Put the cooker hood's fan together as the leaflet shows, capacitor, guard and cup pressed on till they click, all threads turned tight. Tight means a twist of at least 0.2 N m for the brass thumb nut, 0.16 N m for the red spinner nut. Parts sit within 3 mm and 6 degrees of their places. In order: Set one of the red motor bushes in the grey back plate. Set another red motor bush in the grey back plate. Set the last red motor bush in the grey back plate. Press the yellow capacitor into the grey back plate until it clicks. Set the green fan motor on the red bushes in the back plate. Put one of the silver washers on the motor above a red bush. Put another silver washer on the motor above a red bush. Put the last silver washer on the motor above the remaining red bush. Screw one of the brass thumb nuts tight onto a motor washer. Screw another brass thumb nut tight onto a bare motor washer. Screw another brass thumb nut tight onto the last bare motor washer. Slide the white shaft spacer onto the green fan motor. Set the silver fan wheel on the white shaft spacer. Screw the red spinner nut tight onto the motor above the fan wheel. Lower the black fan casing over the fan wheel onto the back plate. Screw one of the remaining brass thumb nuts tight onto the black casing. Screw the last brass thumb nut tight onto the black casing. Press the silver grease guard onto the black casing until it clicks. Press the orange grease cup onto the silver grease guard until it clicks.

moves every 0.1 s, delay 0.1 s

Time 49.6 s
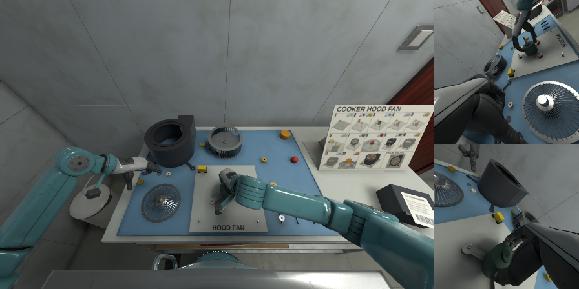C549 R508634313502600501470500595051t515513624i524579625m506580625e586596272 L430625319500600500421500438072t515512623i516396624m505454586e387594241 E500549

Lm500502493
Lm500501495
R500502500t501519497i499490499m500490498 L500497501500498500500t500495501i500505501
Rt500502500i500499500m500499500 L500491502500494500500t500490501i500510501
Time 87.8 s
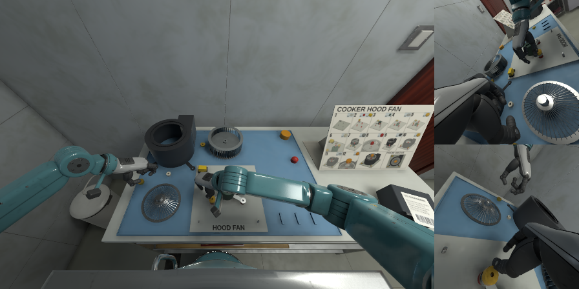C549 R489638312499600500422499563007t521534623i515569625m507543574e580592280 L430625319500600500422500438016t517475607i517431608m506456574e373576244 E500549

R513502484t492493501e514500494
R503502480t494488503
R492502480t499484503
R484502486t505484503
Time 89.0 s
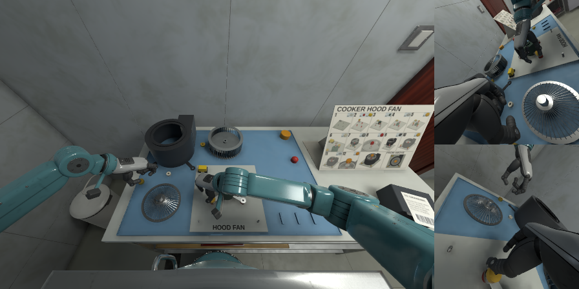C548 R489639309499600499422499563009t535532622i515569625m507543574e581592280 L430625319500600500422500438016t517475607i517431608m506456574e373576245 E500549

R512500490t480499501
R503500488t478490503
R495500492t478484504
R498500492t480482503e497500501
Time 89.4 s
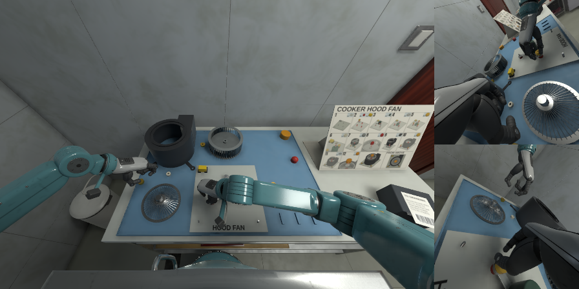C548 R489638304499600500422499563003t523538621i515569625m507543574e582594278 L430625319500600500422500438016t517475607i517431608m506456574e373576245 E500549

R512501485t482484501
R523501492t486486500
R526500512t497494500
R515500525t508501501
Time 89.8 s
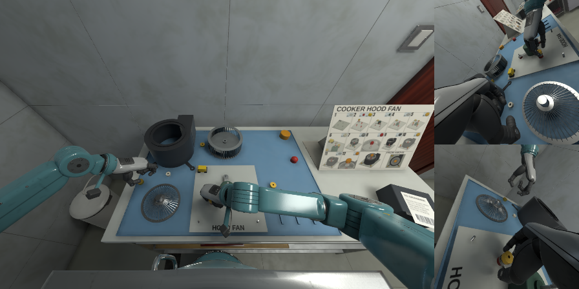C548 R493638301499600500422499563023t504520623i516572626m507543574e584594276 L430625319500600500422500438016t517475607i517431608m506456574e372576245 E500549

R500501524t510504501
R484500507t508504501
R476499485
R480500478
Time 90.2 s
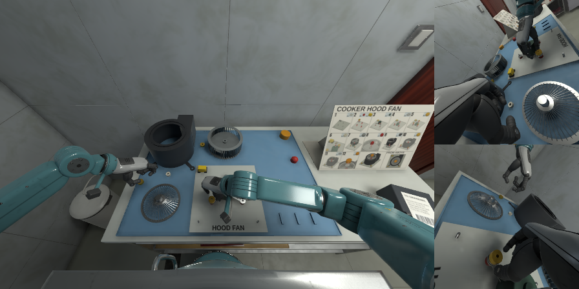C549 R491639306500600500422500563021t511520625i515570625m507543574e582593278 L430625319500600500422500438016t517475607i517431608m506456574e373576244 E500549

R488499486t505504500
Rt503505499
hold
Rt500501500m500500501
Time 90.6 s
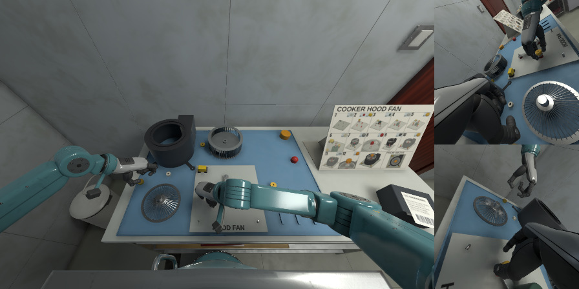C549 R488639302500600500422500563017t516525624i515570625m507543574e580594277 L430625319500600500422500438016t517475607i517431608m506456574e373576244 E500549

R505500496
R512501489
R520501496t500499500
R524500514e522487503
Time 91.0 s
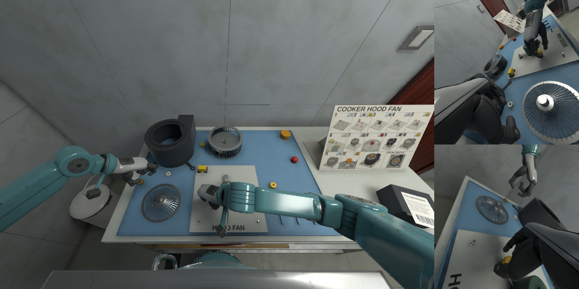C548 R493639300500600500422499563017t516525625i515570625m507543574e585594275 L430625319500600500422500438016t517475607i517431608m506456574e373576245 E500549

R515500525
R500501525
R484500507
R476500485
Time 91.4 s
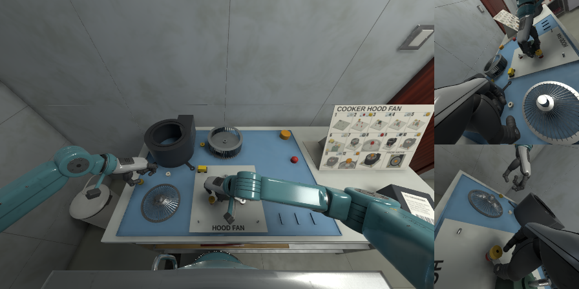C549 R493639308499600500422500563018t515524624i515570625m507543574e584591278 L430625319500600500422500438016t517475607i517431608m506456574e372576244 E500549

R484500475
R500499476t504504500
R516500493
R524501514t500501500
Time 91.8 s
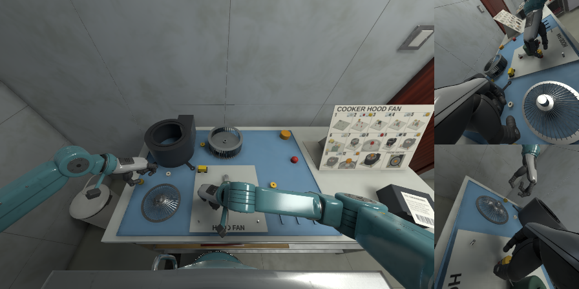C548 R492639300500600500422499563018t515524625i515570625m507543574e583594276 L430625319500600500422500438016t517475607i517431608m506456574e373576244 E500549

R516500525
R501501525
R484500507
R476500486
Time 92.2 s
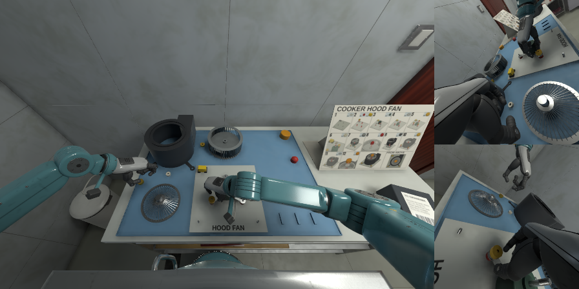C549 R495639308499600500422499563017t515524625i515570625m507543575e586591277 L430625319500600500422500438016t517475607i517431608m506456574e372576244 E500549

R484500475e488508497
R500499475
R516500493
R524501514
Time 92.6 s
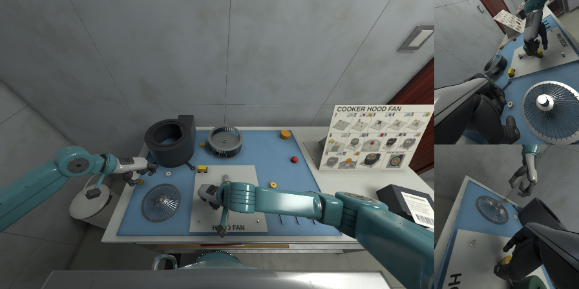C548 R492639300500600500422499563018t515523625i515570625m507543575e583594277 L430625319500600500422500438016t517475607i517431608m506456574e373576244 E500549

R516500525
R501501525
R483500507
R476500485
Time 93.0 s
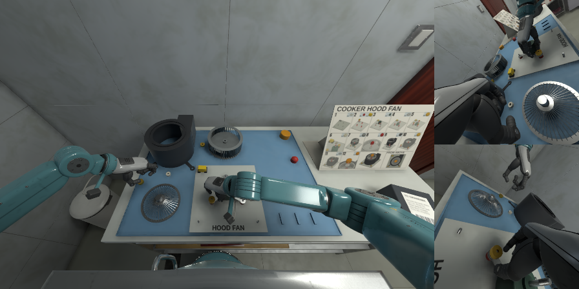C549 R495639308499600500422499563018t515524625i515570625m507543575e586591278 L430625319500600500422500438016t517475607i517431608m506456574e372576244 E500549

R485500475
R500499476
R516500493
R524501514
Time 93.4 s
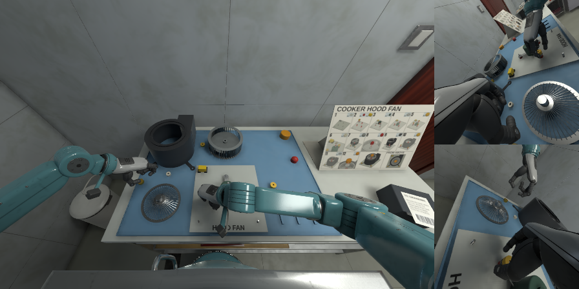C548 R493639300500600500422499563018t515523625i515570625m507543575e585594276 L430625319500600500422500438016t517475607i517431608m506456574e373576245 E500549

R516500525
R501501526e496491513
R484500508
R476500485
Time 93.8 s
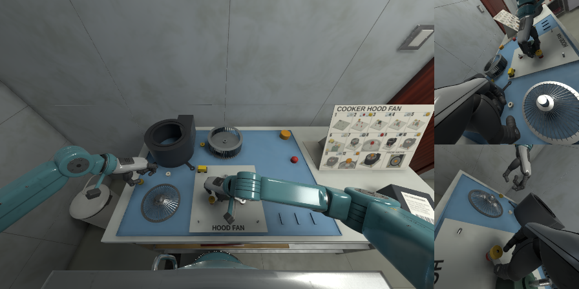C549 R494639308499600500422499563018t515524625i515570625m507543575e586591278 L430625319500600500422500438016t517475607i517431608m506456574e372576244 E500549

R484500474
R500499476
R517500493
R524500515
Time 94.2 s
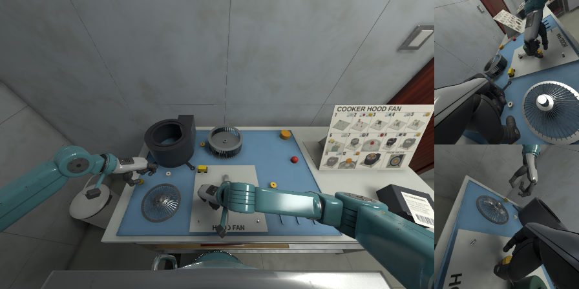C548 R492639300500600500422499563018t515523625i515570625m507543575e583594277 L430625319500600500422500438016t517475607i517431608m506456574e373576245 E500549

R515500525
R501501524
R484500507
R476500486
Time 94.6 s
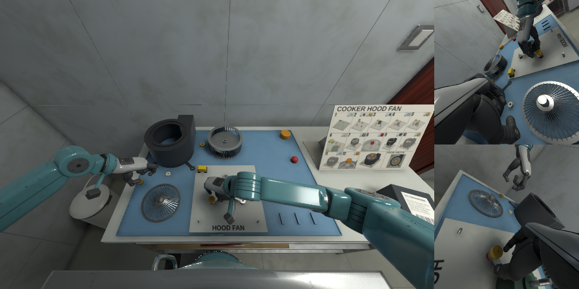C549 R495639308499600500422499563018t515524625i515570625m507543575e586591278 L430625319500600500422500438016t517475607i517431608m506456574e372575244 E500549

R481500479500495500500
R491499487500486500500e499493508
R503500499500474500500t502504499e511477519
R510501503500461500500t501501500
